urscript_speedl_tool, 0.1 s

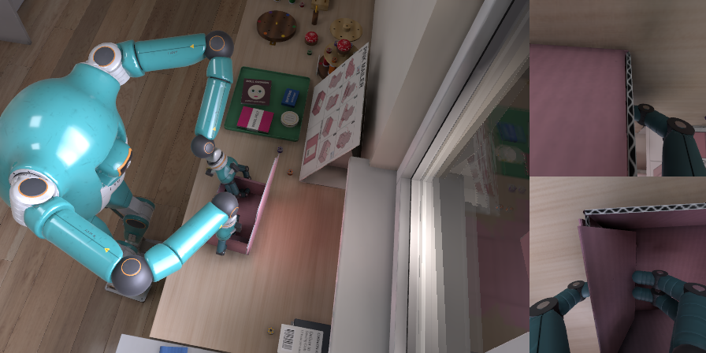R -70 1388 598, -1 100 1, 28 -1 96, 36, tips 0 -27 130, 12 26 130, -12 26 131. L -10 1401 784, 57 80 -17, 28 1 96, 4, tips 0 11 129, 12 -10 130, -12 -10 130. Base. Camera 2234, 3 86 51, 100 -3 0

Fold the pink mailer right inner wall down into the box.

speedl(in_tool([-0.005, -0.004, 0.006, -0.01, -0.12, 0.00]), a=5) # right
rq_move(187) # right
set_thumb([0.000, 0.000, 0.000]) # right
set_index([0.000, -0.010, -0.005]) # right
set_middle([0.000, 0.000, 0.000]) # right
speedl(in_tool([0.000, 0.000, 0.000, 0.00, 0.00, 0.00]), a=5) # left
rq_move(255) # left
set_thumb([0.000, 0.000, 0.000]) # left
set_index([0.000, 0.000, 0.000]) # left
set_middle([0.000, 0.000, 0.000]) # left
set_base([0.000, 0.000, 0.00])
